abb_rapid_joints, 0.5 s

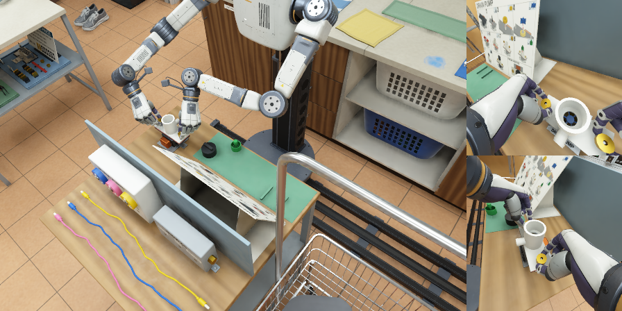R joints 41 36 -38 77 87 -73 -25, 565 -173 79, -32 26 -91, 64 77 0, 9, tips 15 29 124, 15 62 125, 6 44 70, -10 40 61, -21 40 55. L joints 47 3 -72 89 2 -104 128, 560 -51 81, 34 -25 -91, -58 -81 0, 9, tips 14 -30 124, 15 -64 125, 6 -44 67, -10 -40 59, -21 -40 54. Torso joints 818. Base. Camera 1075 786 1146, -41 -45 -79, -65 75 -8
T_ROB_R: MoveAbsJ [41.0,35.9,-38.5,77.0,86.7,-73.2,-24.8], vmax, fine, tool0;
T_ROB_R: g_MoveTo 9.4;
T_ROB_R: Set_thumb [15.3,28.7,123.9];
T_ROB_R: Set_index [15.4,62.5,125.0];
T_ROB_R: Set_middle [6.4,43.5,69.5];
T_ROB_R: Set_ring [-9.9,40.1,61.3];
T_ROB_R: Set_little [-20.9,40.3,55.4];
T_ROB_L: MoveAbsJ [47.4,2.8,-72.3,88.6,2.1,-104.2,128.1], vmax, fine, tool0;
T_ROB_L: g_MoveTo 8.8;
T_ROB_L: Set_thumb [14.2,-29.8,124.2];
T_ROB_L: Set_index [15.4,-63.7,125.3];
T_ROB_L: Set_middle [6.4,-43.5,66.9];
T_ROB_L: Set_ring [-9.9,-40.0,59.3];
T_ROB_L: Set_little [-20.9,-39.6,53.9];
Set_torso [817.9];
Set_base [0.0,0.0,0.0];

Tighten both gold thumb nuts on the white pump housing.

T_ROB_R: MoveAbsJ [21.5,39.2,-30.8,106.7,37.3,-59.4,48.4], vmax, fine, tool0;
T_ROB_R: g_MoveTo 0.0;
T_ROB_R: Set_thumb [16.5,41.4,120.7];
T_ROB_R: Set_index [17.4,49.4,120.7];
T_ROB_R: Set_middle [6.5,43.6,64.9];
T_ROB_R: Set_ring [-9.8,40.9,56.9];
T_ROB_R: Set_little [-21.2,41.1,52.1];
T_ROB_L: MoveAbsJ [54.9,23.3,-77.5,97.4,27.2,-59.8,86.6], vmax, fine, tool0;
T_ROB_L: g_MoveTo 0.0;
T_ROB_L: Set_thumb [15.7,-42.1,120.4];
T_ROB_L: Set_index [16.4,-52.7,122.3];
T_ROB_L: Set_middle [6.4,-44.6,63.0];
T_ROB_L: Set_ring [-10.5,-41.7,56.8];
T_ROB_L: Set_little [-20.9,-40.6,51.9];
Set_base [0.1,0.0,0.0];
